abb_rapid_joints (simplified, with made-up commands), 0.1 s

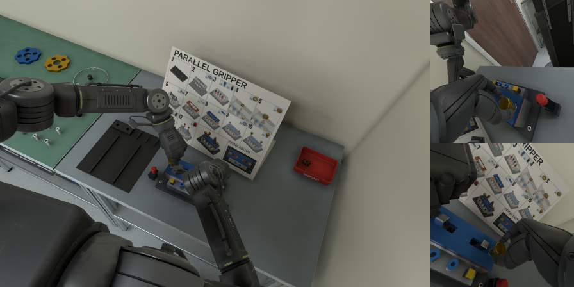R joints 2 31 -32 112 -3 -73 57, 443 -198 99, 0 1 -100, 96 -27 0, 13, tips 11 22 104, 12 57 106, 6 37 53, -8 35 48, -18 35 43. L joints 63 3 -96 48 115 -65 -98, 465 -57 99, 1 -1 -100, 64 77 0, 12, tips 15 -23 104, 12 -58 106, 6 -37 53, -9 -35 48, -18 -34 44. Torso joints 934. Base. Camera 70 -265 876, 53 11 -84, 28 -96 6
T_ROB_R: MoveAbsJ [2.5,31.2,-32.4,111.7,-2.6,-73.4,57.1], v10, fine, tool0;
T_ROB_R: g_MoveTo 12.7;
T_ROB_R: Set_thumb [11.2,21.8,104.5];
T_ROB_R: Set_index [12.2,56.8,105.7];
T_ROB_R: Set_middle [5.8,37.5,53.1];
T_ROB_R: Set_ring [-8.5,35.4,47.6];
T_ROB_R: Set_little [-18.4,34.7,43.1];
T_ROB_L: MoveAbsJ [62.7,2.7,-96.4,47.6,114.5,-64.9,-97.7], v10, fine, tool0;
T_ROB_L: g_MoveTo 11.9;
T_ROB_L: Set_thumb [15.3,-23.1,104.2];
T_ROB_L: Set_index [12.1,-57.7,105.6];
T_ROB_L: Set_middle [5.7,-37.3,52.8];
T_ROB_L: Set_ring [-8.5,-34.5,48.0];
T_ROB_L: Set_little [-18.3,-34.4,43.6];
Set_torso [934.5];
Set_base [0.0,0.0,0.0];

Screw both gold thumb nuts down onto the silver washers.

T_ROB_R: MoveAbsJ [5.3,39.5,-35.4,111.5,11.6,-62.7,42.0], v400, fine, tool0;
T_ROB_R: g_MoveTo 13.8;
T_ROB_R: Set_thumb [11.7,21.6,104.3];
T_ROB_R: Set_index [12.2,58.3,105.6];
T_ROB_R: Set_middle [5.8,36.8,53.8];
T_ROB_R: Set_ring [-8.5,34.9,47.9];
T_ROB_R: Set_little [-18.2,34.2,43.7];
T_ROB_L: MoveAbsJ [62.2,11.1,-97.5,62.0,111.2,-48.9,-76.3], v600, fine, tool0;
T_ROB_L: g_MoveTo 13.7;
T_ROB_L: Set_thumb [16.3,-21.1,104.2];
T_ROB_L: Set_index [13.2,-58.7,105.5];
T_ROB_L: Set_middle [5.7,-36.8,53.3];
T_ROB_L: Set_ring [-8.6,-34.1,48.4];
T_ROB_L: Set_little [-18.1,-33.9,44.0];
Set_base [0.1,0.0,0.0];
